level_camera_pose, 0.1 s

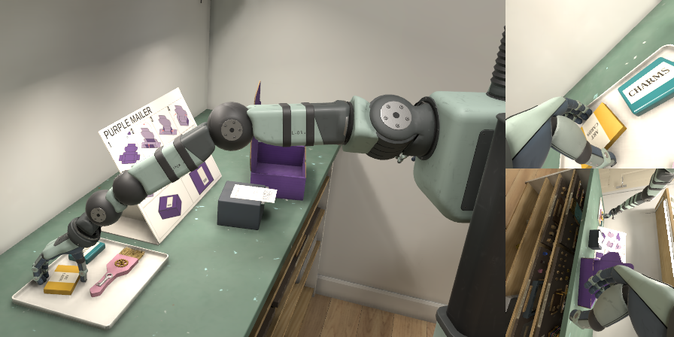R 480 562 1382, -29 80 53, -92 -8 -38, 39, tips 13 13 104, 18 65 105, 4 65 105, -11 66 102. L -352 682 910, 0 100 0, 100 0 -1, 67, tips 12 1 105, 17 -79 105, 3 -79 106, -10 -80 102. Base. Camera 699, 3 41 91, 100 -7 0
R620641596471580553408492462039t500500500i500500500m500500500r500500500 L412671478500600500600500499067t500500500i500500500m500500500r500500500 B500500500

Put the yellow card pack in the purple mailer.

R620641596471580553408492462040
